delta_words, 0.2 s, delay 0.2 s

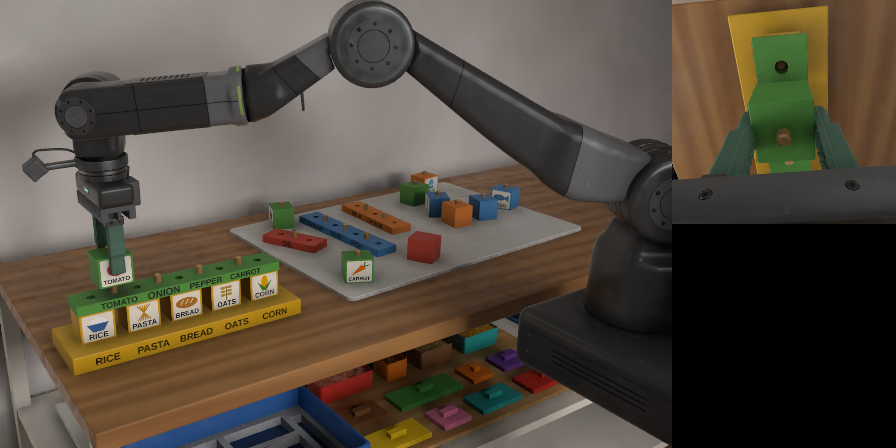R -315 406 1004, 0 100 0, -55 0 83, 43. Base. Camera 541, 0 33 94, 100 -1 0

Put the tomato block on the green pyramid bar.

R down 13 close 10 B500500500
